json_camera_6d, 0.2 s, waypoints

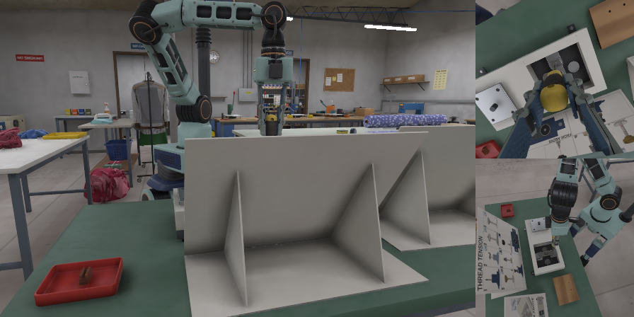R 92 -85 796, -1 98 20, 100 -1 8, 30. Base. Camera 318, 0 -98 -20
{"arm": {"position": [0.092, -0.085, 0.796], "rotation": [-0.083, -0.197, 0.977, 0.996, -0.011, 0.083], "gripper": 0.030}, "base": [0.000, 0.000, 0.000]}

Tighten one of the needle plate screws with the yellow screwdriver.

{"arm": {"position": [0.092, -0.082, 0.797], "rotation": [-0.082, -0.197, 0.977, 0.997, -0.011, 0.081], "gripper": 0.001}, "base": [0.000, 0.000, 0.000]}
